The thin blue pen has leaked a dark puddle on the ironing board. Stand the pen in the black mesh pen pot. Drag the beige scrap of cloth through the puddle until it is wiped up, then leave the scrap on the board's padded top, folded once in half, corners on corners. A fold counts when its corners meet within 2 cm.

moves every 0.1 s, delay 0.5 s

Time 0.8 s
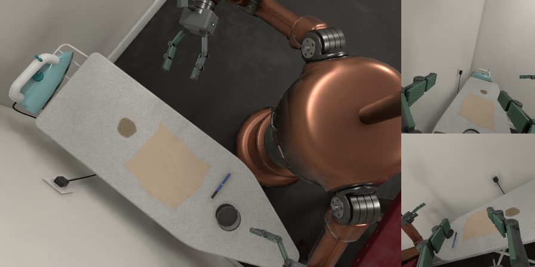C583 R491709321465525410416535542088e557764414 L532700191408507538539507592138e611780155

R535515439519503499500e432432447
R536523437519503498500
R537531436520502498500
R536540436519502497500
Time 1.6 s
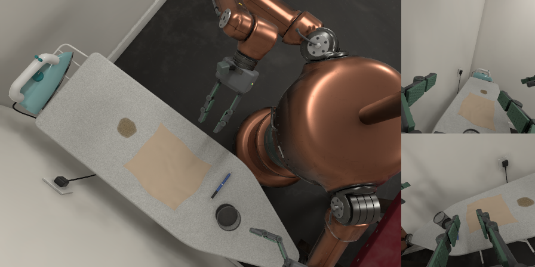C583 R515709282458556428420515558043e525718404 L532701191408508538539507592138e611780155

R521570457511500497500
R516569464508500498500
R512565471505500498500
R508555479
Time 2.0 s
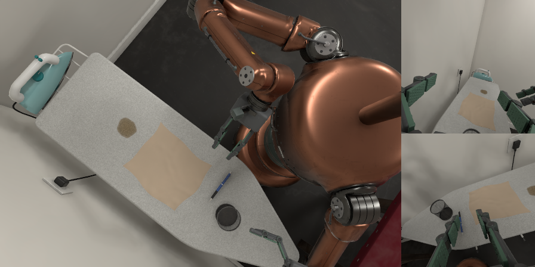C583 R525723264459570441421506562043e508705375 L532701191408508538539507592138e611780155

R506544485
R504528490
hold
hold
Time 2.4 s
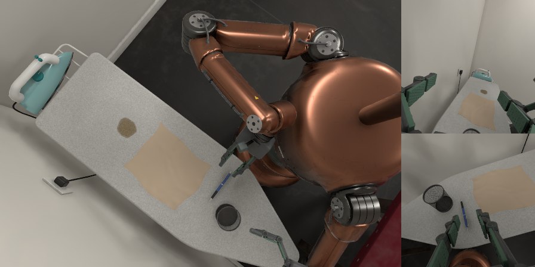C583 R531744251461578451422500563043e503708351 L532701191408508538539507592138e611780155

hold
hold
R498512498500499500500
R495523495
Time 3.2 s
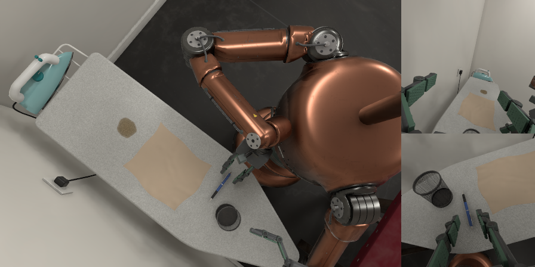C583 R533758245462579452422500563043e503718343 L532701191408507538539507592138e611780155

hold
R499509498
hold
hold
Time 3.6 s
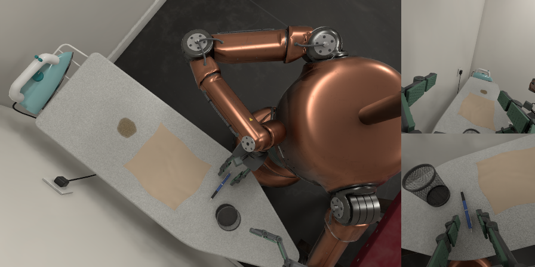C583 R531766243462579452421500562043e503723344 L532701191408508538539507592138e611780155

L500500500
hold
R499502500500500500490
R499502500500500500490
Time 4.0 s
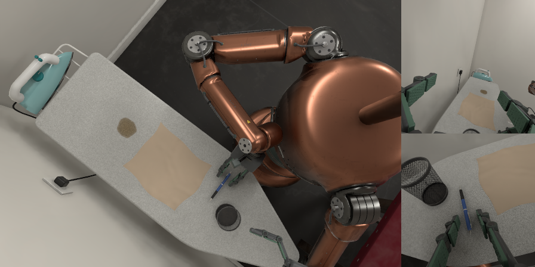C583 R531771242462579451421500561043e504726344 L532700191408507538539507592138e611780155

R499502500500500500490
hold
hold
hold
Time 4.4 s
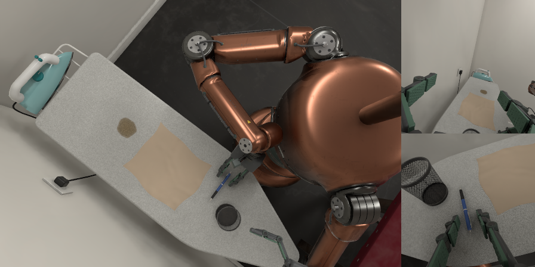C583 R531771242462579451421500562043e504726344 L532701191408507538539507592138e611780155

hold
R500502499500500500463
hold
hold
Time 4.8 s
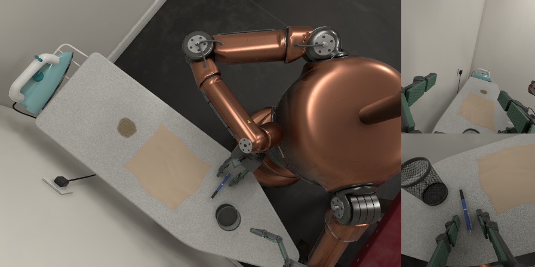C583 R531771242462579451421500562043e504726344 L532700191408507538539507592138e611780155

hold
hold
hold
hold
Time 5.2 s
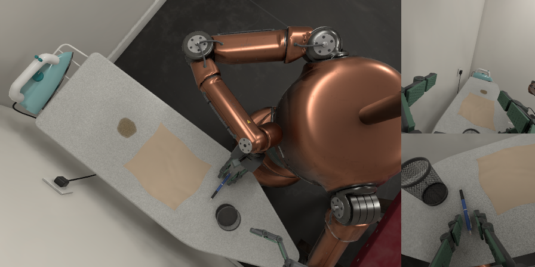C583 R531771242462579451421500561027e504726344 L532701191408507538539507592138e611780155

hold
hold
R500487500500500499500
R499472499498502497500
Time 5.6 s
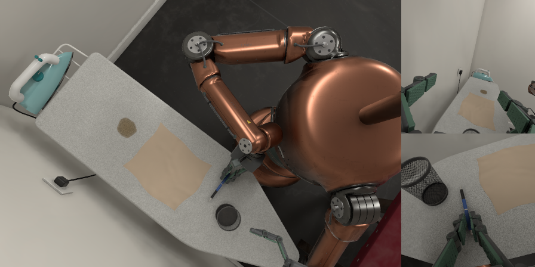C583 R531771242462579451421500561011e504726344 L532700191408507538539507592138e611780155

R498450496492506492500e498482505
R498435493485512484500e498486512
R497427489477518474500
R495426486473523466500
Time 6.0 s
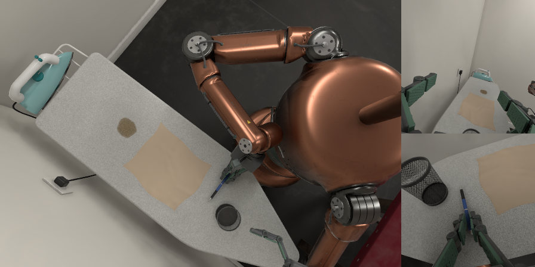C583 R531771242462579451421500561011e504726344 L532700191408507538539507592138e611780155

R494431483472525459500
R494438481473525454500
R493446480477524451500
R493453479480523448500
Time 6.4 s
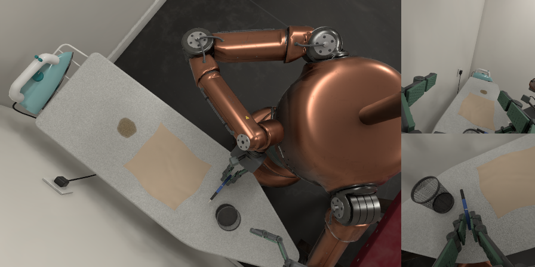C583 R530757241466578447426512566011e503722345 L532700191408507538539507592138e611780155

R492460479485521446500
R493465479490520444500
R493470479495518443500
R493474479500517442500
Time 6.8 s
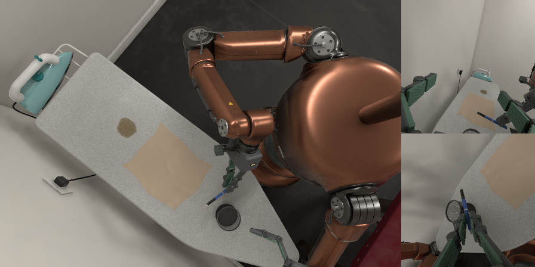C583 R529737236483573434459556572011e504726348 L532701191408507538539507592138e611780155

R493479479505515442500
R493484479509514443500
R494489480513512447500
R495494481515510452500e505503468
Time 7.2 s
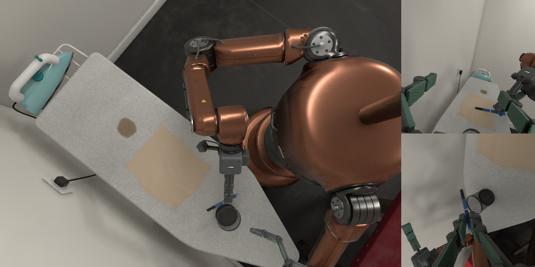C583 R527724229507566425513574566011e506735345 L532701191408508538539507592138e611780155

R495500483515508460500e505502471
R496505485513505469500
R497506490509503481500
hold
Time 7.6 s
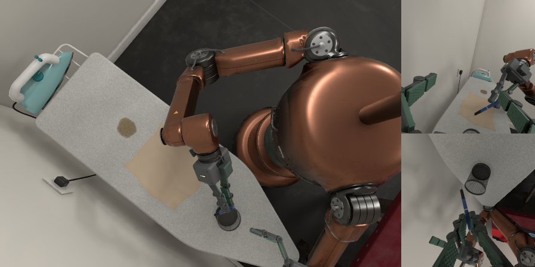C583 R525718223533559426561546564011e507739336 L532701191408508538539507592138e611780155

hold
R500500500500501499500
hold
hold
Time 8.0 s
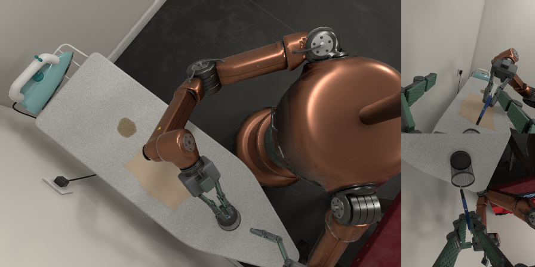C583 R523718218551552432577506563011e508739327 L532701191408508538539507592138e611780155

R504510498
R507521495
R509535494
R507543494
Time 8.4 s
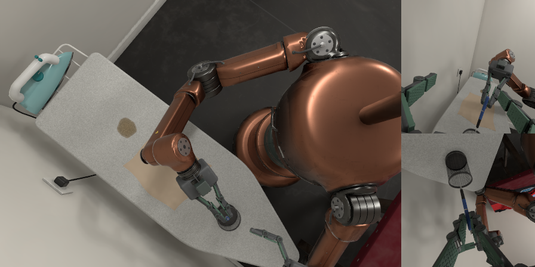C583 R523718217553552433578500562011e509739325 L532701191408507538539507592138e611780155

R506548495
R505549496
R504545496e512529504
R504539497
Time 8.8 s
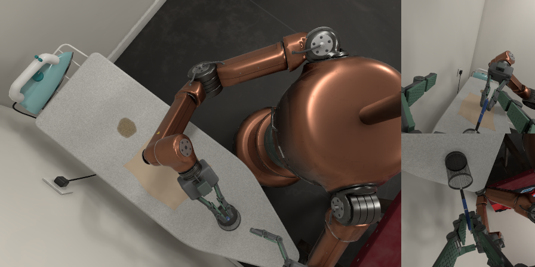C583 R524722216553551433578500562011e509741325 L532701191408507538539507592138e611780155

R503531497
R502525498
R501517499
hold
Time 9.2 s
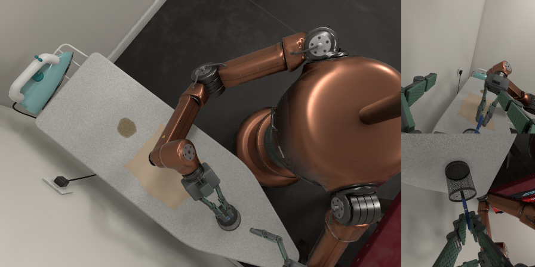C583 R526736214553551433578500562011e512750327 L532701191408508538539507592138e611780155

hold
hold
hold
R501499500500500500519
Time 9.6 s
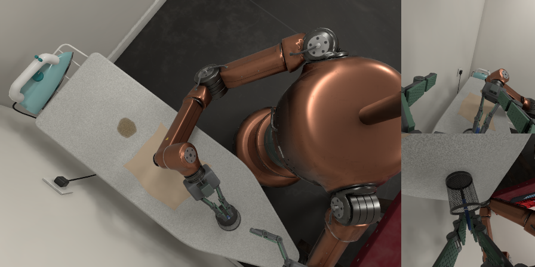C583 R527746213553551433578500562011e515756328 L532701191408508538539507592138e611780155

hold
hold
hold
R500500501
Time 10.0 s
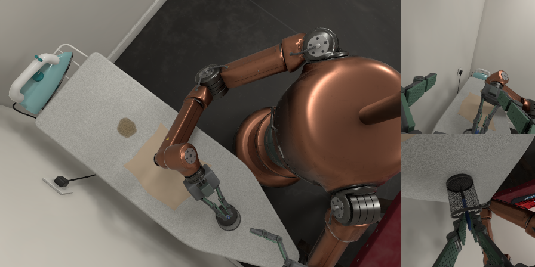C583 R527747213553551433578500562011e516758328 L532701191408507538539507592138e611780155

hold
hold
hold
R494490508 L500500500500500500460
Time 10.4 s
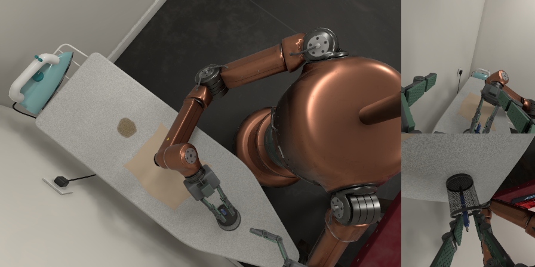C583 R527747213553551433578500562029e516758328 L532701191408507538539507592138e611780155

R489479515 L499499501500500500460
R482467525 L492496507499498498460
R478462531499500501500 L481492515499495496460
R478467535496498507500 L463489529498490492460
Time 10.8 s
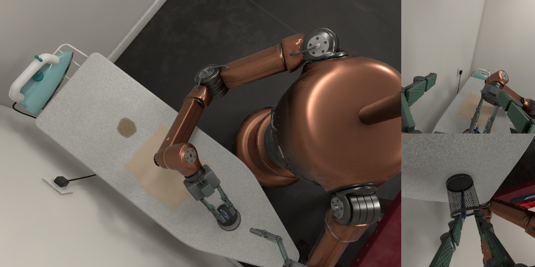C583 R527747213553551433578500562030e516758328 L532701191408507538539507592138e611780155

R477476537491497514500e494494526 L449488540497486489460e456416452
R479487538487495522500 L443492545497484487460e447399453
R479494538483495528500 L445497544497483487460e442392464
R479499539482494533500 L449503540498483487460e440395479
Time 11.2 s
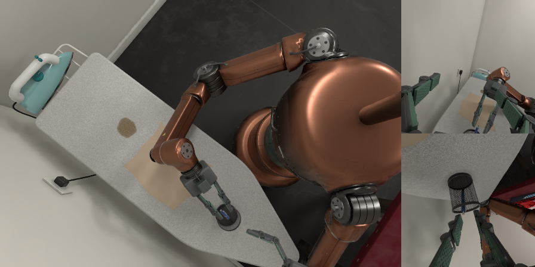C583 R523741218553551433578500562030e514755330 L531700192408508538538506592123e611779154

R480501539482493537500 L453507536498483488460e434405496
R479503540484493539500 L454511533499483488460e424425515
R477506543485492543500 L453515534499482487466e411445534
R475508548486491548500 L450520538500481485500e406453549
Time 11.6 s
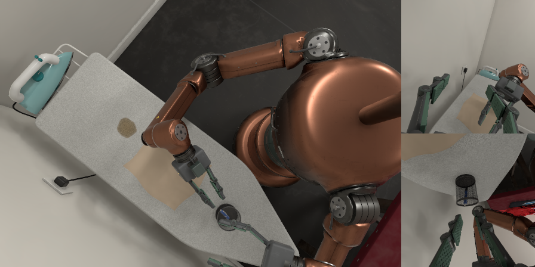C583 R516734228548552429575517563030e512752338 L516697203405520526527505596087e601759142

R473510552488490552500 L449525542501480484500e413450555
R471513555491490556500 L448530545501480483500e425445557
R471514556495489557500 L449534544502479484500e437445557
R471516555499489558500 L450538541502479484500e446450558
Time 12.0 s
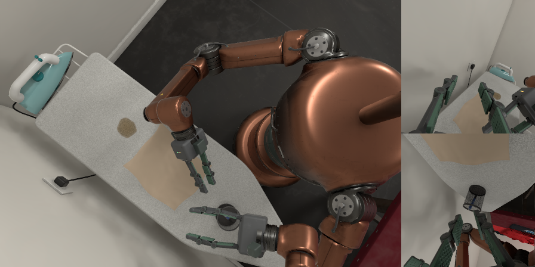C583 R510735240533553422558554561030e514756350 L501700213406532508510504599050e581730137

R471518555503489558500 L450542539503480484500e454456559
R470520555507489558500 L450546539504480484500e460460559
R469522554511489558500 L451550538505480485500e465465560
R469524553515488557500 L451554537506480486500e468473562
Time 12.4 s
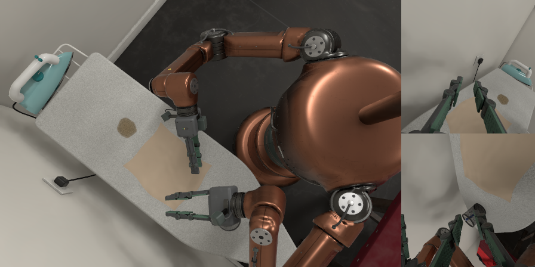C583 R501738255512553416514583555030e519761366 L485707225413548491491502600030e555716151

R469526551519488555500 L451560535507480487500e469493564
R469528549522489552500 L452565534508481487500
R471529542521491544500 L455567531507484489500
R474528534518493534500 L461566526506487491500
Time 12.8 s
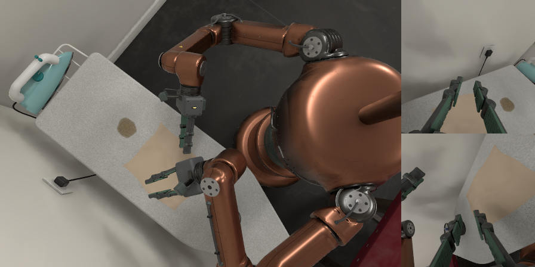C583 R492743271488554417459574554030e528764383 L469720237425562475470502595030e539702168

R479525525513495522500 L468560520504492494500
R484520516 L476550514503495497500
R489514509504499506500 L483536510
R494509505 L491522506
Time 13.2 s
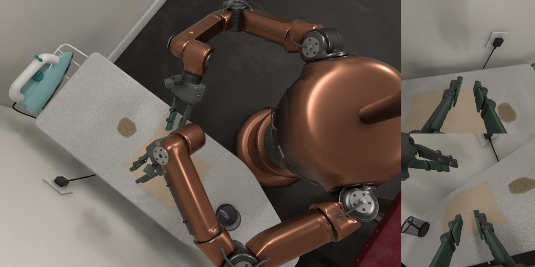C583 R482751286466555423422529555030e538764398 L454737247441573466450501587030e529697187

hold
hold
hold
hold
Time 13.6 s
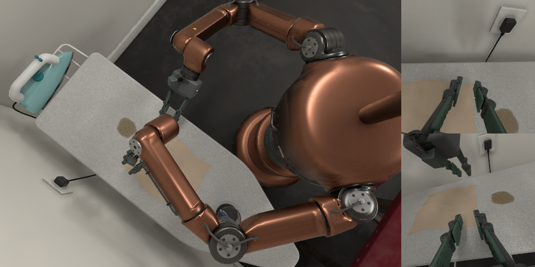C583 R475759294457555428415502553030e545764405 L444755252450579463442501581030e523705201

R499509492 L499510497
R497517486 L497520494
R496525482 L497528492
R495527483 L496531492
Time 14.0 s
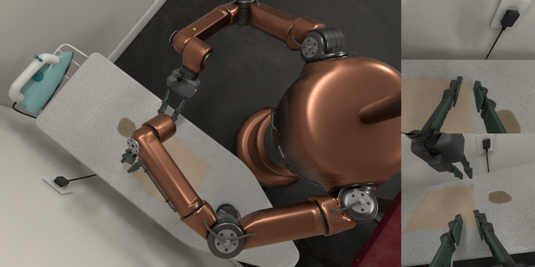C583 R474760295456554429415500553030e547765405 L442759253450579464442500581030e522708204

R497525488 L498527494
R499521493 L499521497
R500514497 L500514499
hold
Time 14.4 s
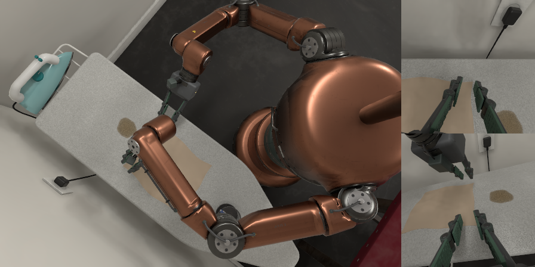C583 R473763293456555429415500553030e546766404 L442762253450579464442500581030e522710203

L501503500
hold
hold
R500504500500500499490 L500503500500500499490
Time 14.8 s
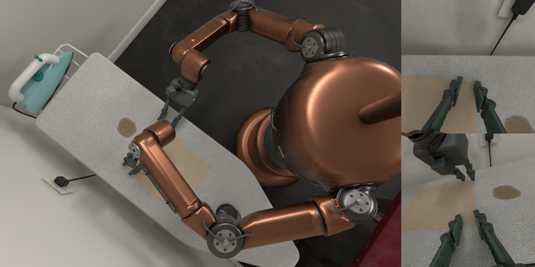C583 R472771289456554429415500553030e547770401 L441770251450579464442500581030e523714202

R500504500500500499490 L500503500500500499490
R500504500501500499490 L500503500500500499490
R501504500501499499490 L500503500500500500490
R501503499501499499490 L501503499500500500490
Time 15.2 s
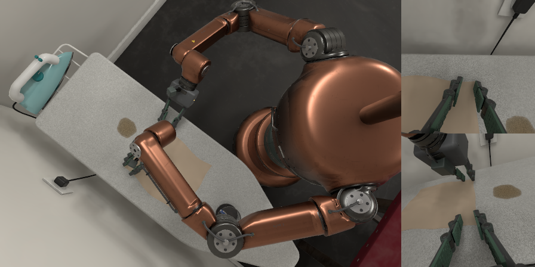C583 R472771289455554429415500553030e548771401 L441770251449578464442500581030e523715202

R501503499501500499491 L501502499500500500492
R501503500500500499493 L500502499500500499495
hold
R501503500500500499495 L500501500501500500495
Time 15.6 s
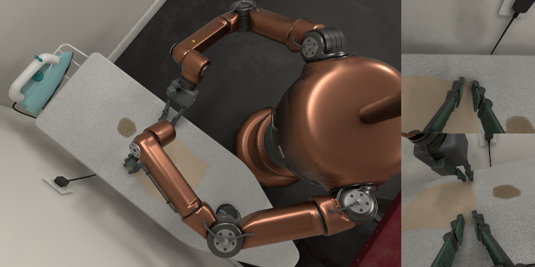C583 R472771289455554428415500553019e548771401 L441771251450579464442500581019e523715202

hold
L500501499500500500500
hold
hold
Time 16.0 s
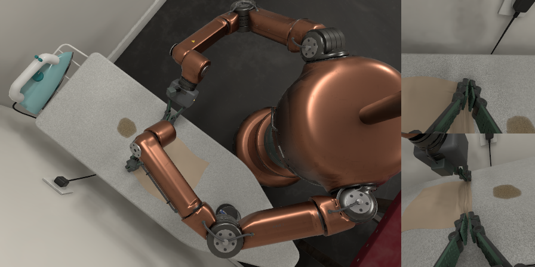C583 R472771289455554428415499553005e548771401 L441771251450579464442500582003e523715202

hold
hold
hold
R492500505 L493499507500503501500
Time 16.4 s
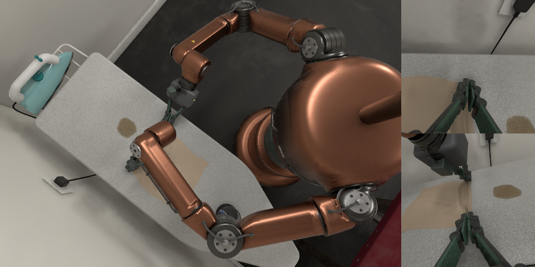C583 R472771289455553428415499553002e548771401 L441771251450579464442500582002e523715202

R484498511501500498500 L486497514499505502500
R476497518502501498500 L479497521498509504500
R472497522 L476497524497511506500
R472497524 L475498526497513507500
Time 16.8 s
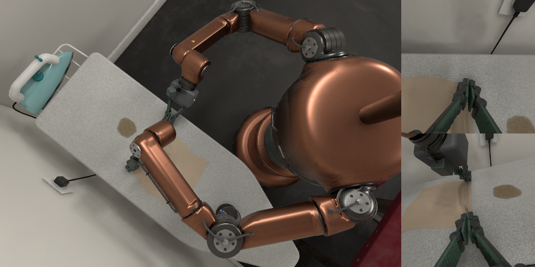C583 R472771289455553428415500553002e548771401 L441771251450579464442500582002e523715202

R473498524502501500500e495494502 L476498525498513508500
R473498524 L475499525498514508500
R473499524502501499500 L475500525498514508500
R473499524 L475499525497514508500
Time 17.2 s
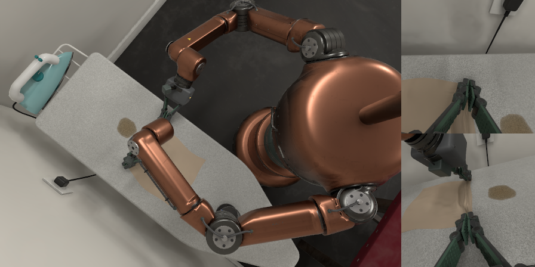C583 R468771292456555429415500553002e547770401 L437771255447577466446500584002e522715204

R474499525501502499500 L476499525497514507500
R473499525501502499500 L475500526498514507500
R472499526 L474500526498514507500
R471499526502502500500 L474500527499514508500
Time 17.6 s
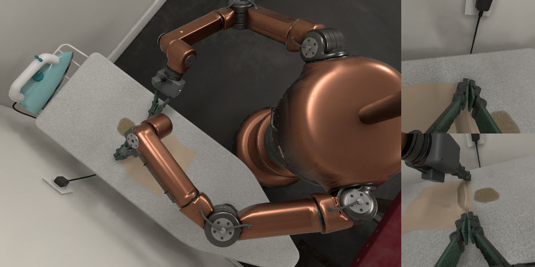C583 R459771299456556430415500553002e545767402 L429770262437572471458499591002e521715209

R471499527 L473500526499513508500
R470499528502502500500 L472500527499513508500
R470499528502501499500 L472500528499513508500
R470500529 L471500527500512508500
